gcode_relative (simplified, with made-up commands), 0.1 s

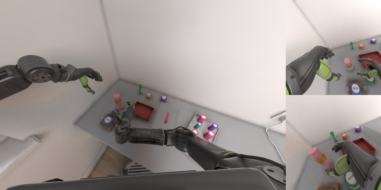R 457 110 101, 70 53 -49, 60 -80 -1, 74, tips 15 2 124, 24 91 126, 6 92 125, -10 41 66, -21 39 59. L 473 219 293, 5 -25 -97, -97 23 -11, 71, tips 14 -3 124, 21 -90 125, 4 -90 125, -12 -91 122, -27 -92 108. Base. Head -3 50. Camera 100 -1 639, 65 -4 -76, -6 -100 0

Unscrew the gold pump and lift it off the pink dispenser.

T1 G91 G1 X0.0 Y0.0 Z0.0 A0.0 B0.0 C0.0 S74.5
T2 G91 G1 X9.4 Y-11.2 Z-8.9 A2.6 B-0.1 C-3.3 S72.0
